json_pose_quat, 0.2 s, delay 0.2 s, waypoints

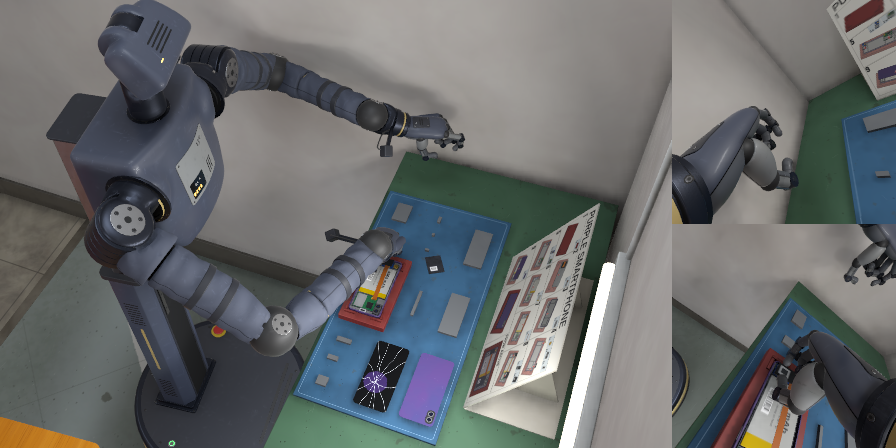R 460 125 37, -5 0 -100, 7 100 0, 7, tips 18 31 107, 18 62 108, 7 44 63, -11 43 56, -22 42 51. L 569 396 150, 42 15 -89, -87 -22 -45, 23, tips 16 -20 106, 17 -73 108, 7 -43 74, -10 -40 66, -21 -39 59. Camera 719 -955 1548, -20 60 -78, 96 26 -5
{"right": {"position": [0.460, 0.125, 0.037], "rotation": [0.026, -0.035, -0.999, -0.001], "gripper": 0.007, "thumb": [0.018, 0.031, 0.107], "index": [0.018, 0.062, 0.108], "middle": [0.007, 0.044, 0.063], "ring": [-0.011, 0.043, 0.056], "little": [-0.022, 0.042, 0.051]}, "left": {"position": [0.569, 0.396, 0.150], "rotation": [0.194, -0.771, 0.593, -0.125], "gripper": 0.023, "thumb": [0.016, -0.020, 0.106], "index": [0.017, -0.073, 0.108], "middle": [0.007, -0.043, 0.074], "ring": [-0.010, -0.040, 0.066], "little": [-0.021, -0.039, 0.059]}}

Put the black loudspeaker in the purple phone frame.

{"right": {"position": [0.459, 0.125, 0.033], "rotation": [0.027, -0.035, -0.999, -0.001], "gripper": 0.000, "thumb": [0.018, 0.035, 0.105], "index": [0.018, 0.058, 0.106], "middle": [0.007, 0.045, 0.063], "ring": [-0.011, 0.044, 0.055], "little": [-0.022, 0.041, 0.051]}, "left": {"position": [0.568, 0.396, 0.150], "gripper": 0.022, "middle": [0.006, -0.043, 0.073], "ring": [-0.010, -0.041, 0.065], "little": [-0.021, -0.039, 0.060]}}
